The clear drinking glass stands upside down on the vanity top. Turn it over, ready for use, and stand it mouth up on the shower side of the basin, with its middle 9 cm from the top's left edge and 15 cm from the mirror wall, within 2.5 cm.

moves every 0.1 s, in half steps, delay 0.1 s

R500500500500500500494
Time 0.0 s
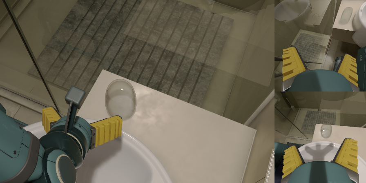C562 R478639311511568573599496488087e428538300 L402634396576565507486527405087e313539370

R503496506497498496500
R510492517492496489500
R519486532483490478500
R525478547471484466500
R528472557461476453500
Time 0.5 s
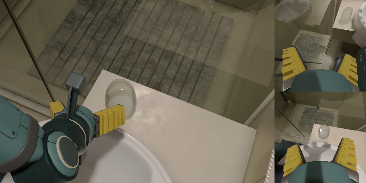C562 R481637316515572567599485494082e424537301 L402634396576565507486527405087e313539370

R530470558454470442500
R533472550449466438500
R538474539447462437500
R541480531447462439500e468500500
R543484522452464442500
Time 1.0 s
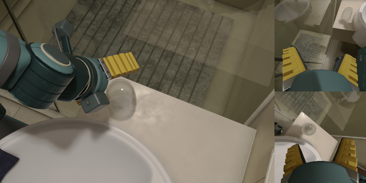C562 R489630328540582542575445536081e407535305 L402634396576565507486527405087e313539370

R543490520457468449500
R541496519464474459500
R537502519469480466500
R533508522476486473500
R532512530480494474500
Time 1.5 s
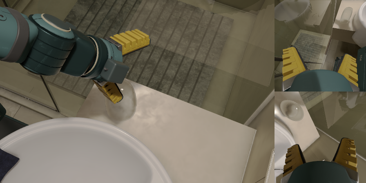C562 R500629334562574528539441570081e411536296 L402634396576565507486527405087e313540370

R530522542485504478500
R521532552489518481500
R498546557493534491500
R471558553492544499500
R443568540483544506500
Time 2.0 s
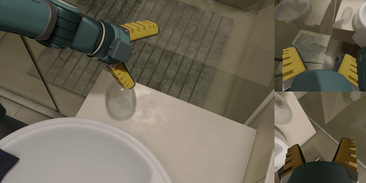C562 R504637346574567510542444571081e431540296 L402634396576565507486527405087e313540370

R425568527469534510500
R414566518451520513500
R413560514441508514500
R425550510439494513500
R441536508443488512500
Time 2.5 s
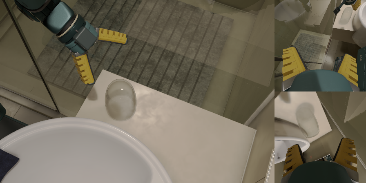C562 R484653352567568470560475576081e452548317 L402634396576565507486527405087e313540370

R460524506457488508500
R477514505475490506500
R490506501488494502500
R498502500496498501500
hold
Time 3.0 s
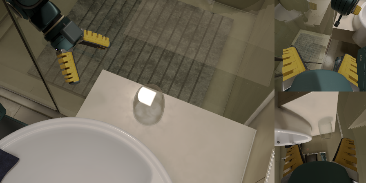C562 R476658353567561458553500585081e459556332 L402634396576565507486527405087e313540370

hold
R500500500
R500502500 L500502500
R500512500e500512500 L500514500e500512500
R500530500e500530500 L500530500e500530500
R500546500e502544502 L500546500e502544502
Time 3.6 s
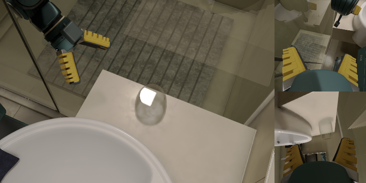C562 R476659353567561458553500585081e460557333 L402635396576565507486527405087e314540370

R500550500e503548504 L500550500e506544503
R500548500e503546504 L500548500e506542503
R500538500e497540496 L500538500e498542498
R500522500e495526491 L500524500e489534495
Le491516495
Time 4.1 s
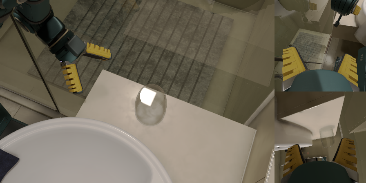C562 R476671353567561458553500585081e460568333 L402647396576565507486527405087e314551371

hold
hold
hold
R502502500
R520504495
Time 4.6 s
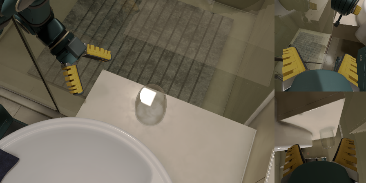C562 R476672353567561458553500585081e460570332 L402648396576565507486527405087e313553370

R541508490 L500500500
R561510486
R572512482
R576514479
R576514477
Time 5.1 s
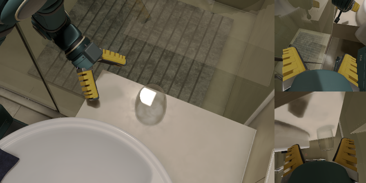C562 R487674350567562458553500585081e462571329 L402648396576565507486527405087e313553370

R573516474
R573516470
R564516469
R553514472
R535510479
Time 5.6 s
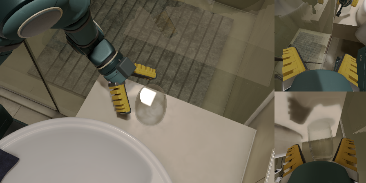C562 R506678344567562458554500584081e466573325 L402648396576565507486527405087e313553370

R522506485
R511504492
hold
hold
R500498500500500500460
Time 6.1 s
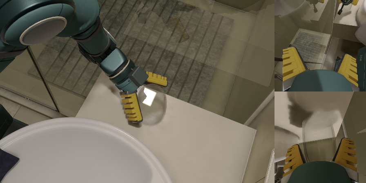C562 R512679340567562458553500585081e468574324 L402648396576565507486527405087e313553370

R500498500500500500460
R500500500500500500460
hold
hold
R500500500500500500460
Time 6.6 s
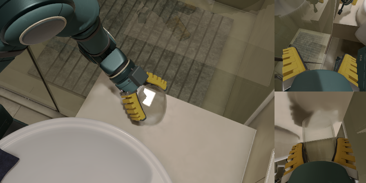C562 R512679340567561458553500585069e467574324 L402648396576565507486527405087e313553370

R500498500500500500490
R500492500500500500490
R500484500500500500490
R498480502
R498482502
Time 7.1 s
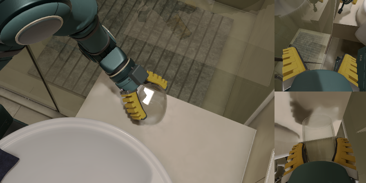C562 R512677340567561458553500585069e467573323 L402648396576565507486527405087e313553370

R500488500
R500494500
hold
hold
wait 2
R481500507
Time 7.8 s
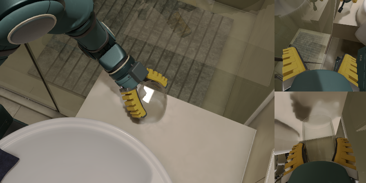C562 R512675340567561458553500585069e465572322 L402648396576565507486527405087e313553370

R462500515
R445498524
R443498524
R437500525e498500514
R437500525
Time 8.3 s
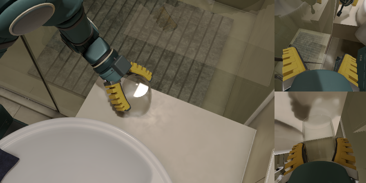C562 R500675345567561458553500585069e464571325 L402648396576565507486527405087e313553370

R439504525
R441506526
R447512524
R456516518
R475516510
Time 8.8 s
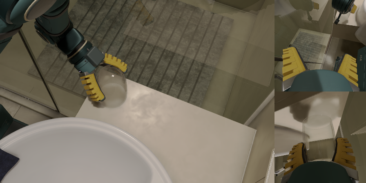C562 R485677351567561458553500585069e464573331 L402648396576565507486527405087e313553370

R492514503500500500516
R500508500
hold
hold
hold
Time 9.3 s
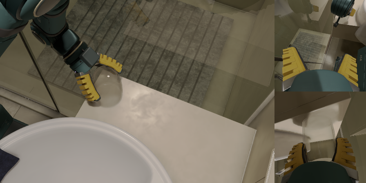C562 R483679352567561458553500585075e465575335 L402648396576565507486527405087e313553370

hold
hold
R498502500495500491500
R496504501487498480500
R496508503482496470500
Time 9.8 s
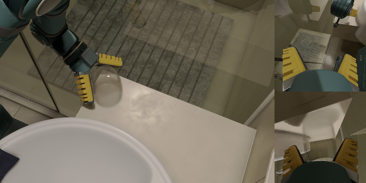C562 R483680352569557456553500585087e465576336 L402648396576565507486527405087e313553370

R498508502479496467500
R498508500479496465500
R500510500479496465500
R500512500479496465500e495564579
R502512500479496465500e478558586
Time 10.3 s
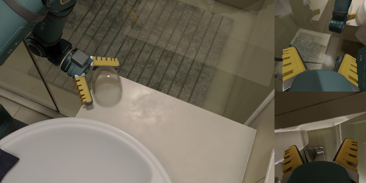C562 R483682352584526451550500586087e468589354 L402648396576565507486527405087e313553370

R504510499481494466500e465554586
R504508497483496468500e464552574
R502504498489498481500e476534544
hold
R500500500500500498500
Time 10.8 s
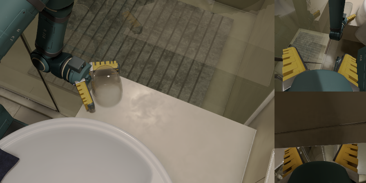C562 R483684352588498453547500588087e461603372 L402648396576565507486527405087e313553370

R500502500500500500460
R500500500500500500460
R500500500500500500460
hold
hold
